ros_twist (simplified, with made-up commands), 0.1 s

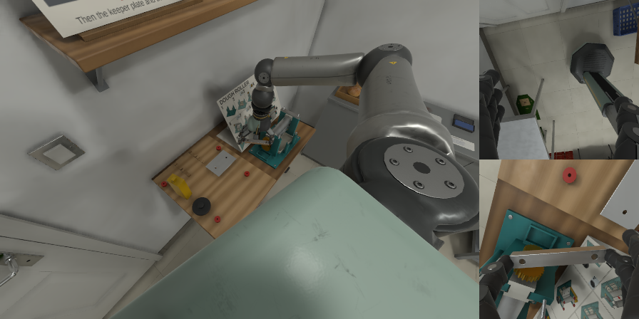R 474 -401 166, 1 -1 -100, 69 72 1, 104, tips 0 -63 145, 23 77 145, 0 59 147, -23 79 145. L 294 469 577, 0 -2 -100, 0 -100 2, 126, tips 0 76 145, 23 -74 147, 0 -74 147, -23 -74 147. Base. Head -36 56. Camera 111 -42 766, 45 -33 -83, -59 -81 0

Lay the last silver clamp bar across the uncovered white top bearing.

right_twist: {linear: {x: 0.003, y: -0.148, z: 0.075}, angular: {x: -0.02, y: 0.03, z: -0.95}}
right_gripper: {position: 0.089}
right_thumb: {thumb_x: 0.000, thumb_y: 0.000, thumb_z: 0.000}
right_index: {index_x: 0.000, index_y: 0.000, index_z: 0.000}
right_middle: {middle_x: 0.000, middle_y: 0.000, middle_z: 0.000}
right_ring: {ring_x: 0.000, ring_y: 0.000, ring_z: 0.000}
left_twist: {linear: {x: 0.000, y: 0.000, z: 0.000}, angular: {x: 0.00, y: 0.00, z: 0.00}}
left_gripper: {position: 0.126}
left_thumb: {thumb_x: 0.000, thumb_y: 0.000, thumb_z: 0.000}
left_index: {index_x: 0.000, index_y: 0.000, index_z: 0.000}
left_middle: {middle_x: 0.000, middle_y: 0.000, middle_z: 0.000}
left_ring: {ring_x: 0.000, ring_y: 0.000, ring_z: 0.000}
cmd_vel: {linear: {x: 0.000, y: 0.000}, angular: {z: 0.00}}
head: {pan: 0.00, tilt: 0.00}
